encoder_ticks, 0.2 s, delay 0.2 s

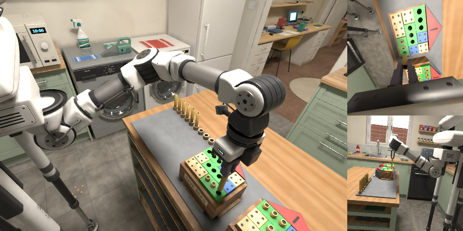R joints 3 116 82 84 65 100 0, 588 -403 220, 0 0 -100, 100 -1 0, 14. Torso joints 607. Base. Camera 316 -536 606, 45 63 -63, 83 -55 4
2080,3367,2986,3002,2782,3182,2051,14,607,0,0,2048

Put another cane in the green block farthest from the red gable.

2077,3357,2993,3017,2790,3167,2045,7,607,0,0,2048
